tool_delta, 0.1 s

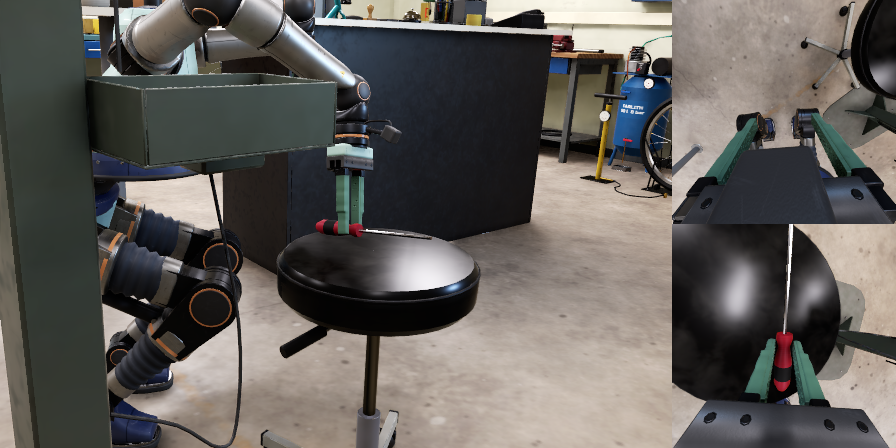R 36 322 1072, 3 95 -30, -65 -21 -73, 25. L -79 185 1450, 0 100 0, 12 0 -99, 80. Camera 932, 1 28 96, 100 -4 0

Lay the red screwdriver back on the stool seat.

R517447493511489520475 L500500500
